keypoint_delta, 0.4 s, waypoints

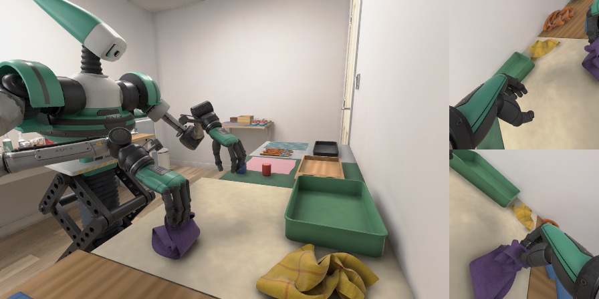R -112 267 481, 19 98 -8, 91 -20 -37, 2, tips 16 36 126, 22 55 127, 1 52 127, -13 47 122, -27 49 109. L 1 225 706, 7 99 -8, -74 10 66, 42, tips 15 -18 125, 21 -75 126, 4 -75 125, -12 -76 121, -27 -78 109. Base. Camera 352, -1 22 97, 100 4 0

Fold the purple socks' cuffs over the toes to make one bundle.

R443536523533493489524490492t504537482i497479491m504487493r500500500l500501500 L500500500497501503504500497t500500500i500500500r500500500l500500500 B500500500
